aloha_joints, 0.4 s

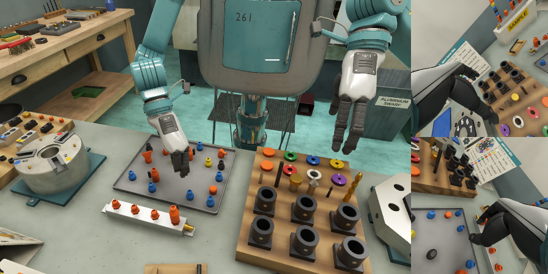R joints 25 21 -28 103 35 -74 -7, 472 -122 108, 1 0 -100, 76 65 0, 17, tips 15 24 124, 15 70 125, 7 43 71. L joints 39 40 -37 134 31 -105 53, 417 193 248, 0 0 -100, -100 0 0, 96, tips 15 12 123, 21 -106 124, 4 -106 125. Torso joints 431. Base. Camera 844 64 533, -74 -23 -63, -28 96 -2
[0.682, 0.690, -0.638, 2.341, 0.550, -1.831, 0.928, 1.00, 0.015, 0.012, 0.123, 0.021, -0.106, 0.124, 0.004, -0.106, 0.125, 0.434, 0.365, -0.494, 1.796, 0.603, -1.298, -0.126, 0.17, 0.015, 0.024, 0.124, 0.015, 0.070, 0.125, 0.007, 0.043, 0.071, 0.431, 0.000, 0.000, 0.000]

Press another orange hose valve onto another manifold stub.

[0.684, 0.690, -0.638, 2.341, 0.550, -1.832, 0.928, 1.00, 0.015, 0.012, 0.123, 0.021, -0.106, 0.124, 0.004, -0.106, 0.125, 0.039, 0.433, -0.448, 2.179, 0.301, -1.301, 0.168, 0.18, 0.015, 0.024, 0.124, 0.015, 0.069, 0.125, 0.007, 0.043, 0.074, 0.430, 0.000, 0.000, 0.000]
